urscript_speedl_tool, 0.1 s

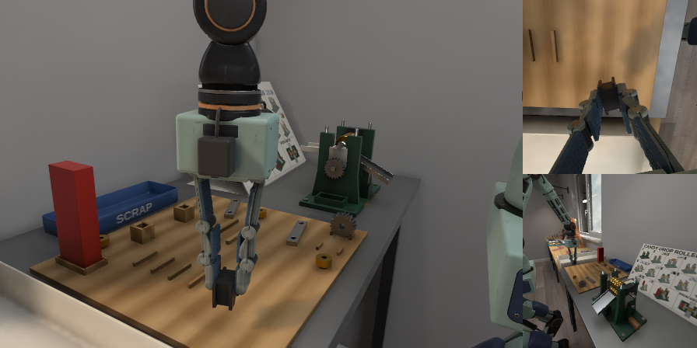R -32 229 382, 0 100 0, 98 0 -22, 22. Base. Camera 312, 1 28 96, 100 -3 0

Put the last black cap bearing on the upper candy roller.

speedl(in_tool([0.133, 0.029, -0.064, -0.08, -0.02, -0.47]), a=5)
rq_move(232)
set_base([0.000, 0.000, 0.00])
